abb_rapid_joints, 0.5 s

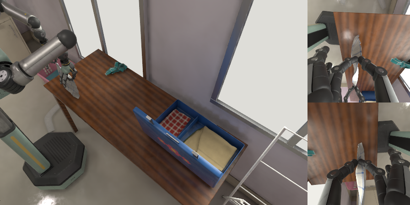R joints 112 15 -128 118 -52 5 6, 422 -79 219, -1 -1 -100, -100 -1 1, 0, tips 0 -11 145, 23 78 145, 0 5 147, -23 78 145. L joints 96 45 -106 124 -69 -2 -11, 426 148 241, 1 -16 -99, 100 1 1, 0, tips 0 7 146, 23 -78 145, 0 -8 148, -23 -78 145. Torso joints 853. Base. Camera 11 -1296 1452, 43 41 -80, 69 -72 0
T_ROB_R: MoveAbsJ [112.2,15.4,-128.5,118.1,-52.5,5.2,6.4], vmax, fine, tool0;
T_ROB_R: g_MoveTo 0.0;
T_ROB_R: Set_thumb [0.0,-10.8,145.0];
T_ROB_R: Set_index [23.0,78.1,145.3];
T_ROB_R: Set_middle [0.0,5.4,147.2];
T_ROB_R: Set_ring [-23.0,77.9,145.0];
T_ROB_L: MoveAbsJ [96.3,45.0,-105.9,124.2,-68.8,-1.6,-11.4], vmax, fine, tool0;
T_ROB_L: g_MoveTo 0.0;
T_ROB_L: Set_thumb [0.0,6.6,146.3];
T_ROB_L: Set_index [23.0,-78.1,144.8];
T_ROB_L: Set_middle [0.0,-8.4,147.8];
T_ROB_L: Set_ring [-23.0,-77.5,145.0];
Set_torso [853.1];
Set_base [0.0,0.0,0.0];

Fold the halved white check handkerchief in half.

T_ROB_R: MoveAbsJ [106.1,15.2,-128.0,108.3,-53.6,4.8,-1.1], vmax, fine, tool0;
T_ROB_R: Set_thumb [0.0,3.3,138.5];
T_ROB_R: Set_index [23.0,78.1,145.2];
T_ROB_R: Set_middle [0.0,-16.2,135.6];
T_ROB_R: Set_ring [-23.0,78.6,144.8];
T_ROB_L: MoveAbsJ [93.8,39.7,-107.6,113.5,-68.3,-2.3,-16.7], vmax, fine, tool0;
T_ROB_L: Set_thumb [0.0,-9.7,138.5];
T_ROB_L: Set_index [23.0,-78.2,144.7];
T_ROB_L: Set_middle [0.0,15.1,136.2];
T_ROB_L: Set_ring [-23.0,-78.1,145.1];
Set_torso [852.0];
Set_base [0.1,0.0,0.0];
